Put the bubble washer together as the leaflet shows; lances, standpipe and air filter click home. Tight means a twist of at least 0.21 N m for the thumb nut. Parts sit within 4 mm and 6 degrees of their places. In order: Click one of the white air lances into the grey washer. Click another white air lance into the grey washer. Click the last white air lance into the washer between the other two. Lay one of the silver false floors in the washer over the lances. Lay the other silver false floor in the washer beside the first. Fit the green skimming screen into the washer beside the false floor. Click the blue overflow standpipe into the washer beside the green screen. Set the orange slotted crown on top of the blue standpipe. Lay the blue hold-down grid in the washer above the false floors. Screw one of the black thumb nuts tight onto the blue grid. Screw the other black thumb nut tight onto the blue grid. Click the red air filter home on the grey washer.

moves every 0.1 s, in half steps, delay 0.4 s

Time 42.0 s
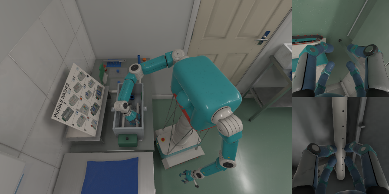C554 R481753380542591495563467430022t500483621i518500623m500519623r482500622e482694450 L577865302452588499471483406040t500527623i526500623m500474623r474500623e628751312

R500502498504500501500
R501506496508500499500
R503510496508500499500
R502512498506500501500
R500516500
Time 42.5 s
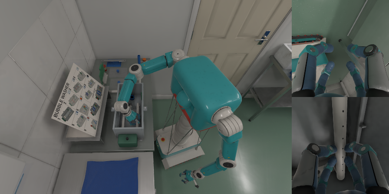C554 R481753380541591495563467430022t500483621i518500623m500519623r482500622e482694450 L578865302452588499471483406040t500527623i526500623m500474623r474500623e628751312

R500518500
R500526500
R500530500
hold
hold
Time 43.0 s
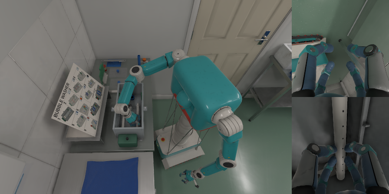C554 R481756379541591500564471428022t500483621i518500623m500519623r482500622e484694446 L578865302452587499471483406040t500527623i526500623m500474623r474500623e628751312

R500518500
R500506500
R500498500500500502500e497492504
R500490500
hold
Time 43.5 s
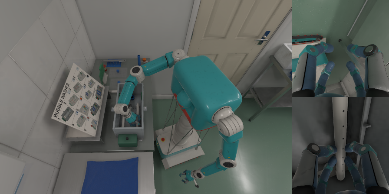C554 R481756379542591500564471429022t500483620i519500622m500519622r482500622e484695445 L578865302451587499471483406040t500527623i526500623m500474623r474500623e628751312

R500490500
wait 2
R500492500t500523484i464500470m500464470r536500470
R500496500500500500500t500511493i478500486m500478486r521500486
Rt500495501i500500498m500500498r499500498
Rt500489503i509500501m500509501r491500501
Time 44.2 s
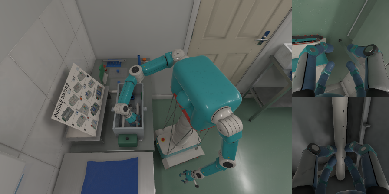C554 R481756379542591500564471429022t500483621i518500623m500519623r482500622e483694446 L577865302452588499471483406040t500527623i526500623m500474623r474500623e627751312

Rt500489503i511500501m500510501r489500501
R500496500t500490502i511500501m500510501r489500501
Rt500497501i505500501m500504501r495500501
Rt500501500i501500500m500501500r499500500
Ri498500500m500499500r502500500
hold
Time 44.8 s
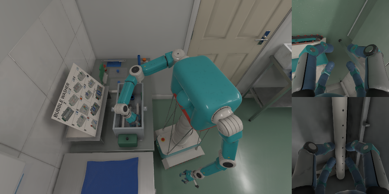C554 R480756379542591500564471429037t500474623i524500623m500524623r476500622e484694445 L578865302452588499471483406040t500527623i526500623m500474623r474500623e627751312

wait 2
R488466502m500499500
R471432503
R459402513500500502500
R460392534501500504500
R478408573501500508500e478444580
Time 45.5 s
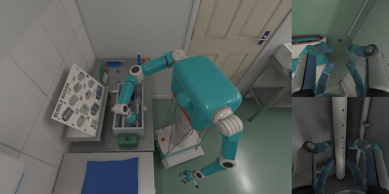C554 R480755379542591500564471429042t500472623i528500623m500528623r472500623e484694445 L577865302452588499471483406040t500527623i526500623m500474623r474500623e627751312

R499436611500500512500e479456624
R512456632500500514500e492466647
R518466637500500514500
R520470635500500514500
R519472637502500514500
